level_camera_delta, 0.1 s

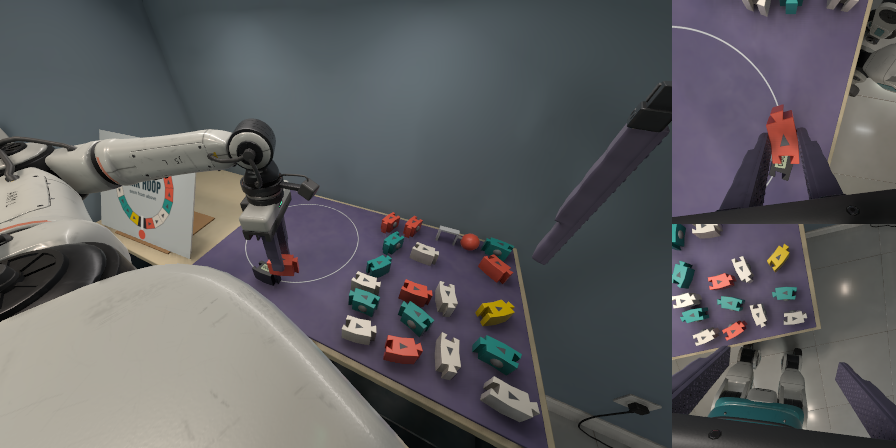R 245 150 94, 0 100 0, 70 0 -72, 128. L -124 384 335, 0 100 0, -12 0 -99, 32. Base. Head 46 40. Camera 487, 0 64 76, 100 0 0

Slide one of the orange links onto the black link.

R500500500500500500500 L500505500500500500489 B500500500
